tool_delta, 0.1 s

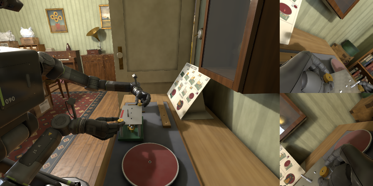R -101 321 519, 73 19 66, 67 0 -74, 18, tips 15 24 124, 15 70 125, 6 44 74, -10 40 66, -21 39 60. L -10 322 695, -34 19 -92, -94 0 34, 8, tips 16 -31 124, 16 -64 125, 7 -43 65, -9 -41 58, -21 -40 52. Base. Camera 431, -1 35 94, 100 3 0

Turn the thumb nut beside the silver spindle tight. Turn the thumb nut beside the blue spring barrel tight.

R500500500t500500500i500500500m500500500r500500500l500500500 L500499500486500502492t504466484i506532485m500499498r499499499l500500500 B500500500
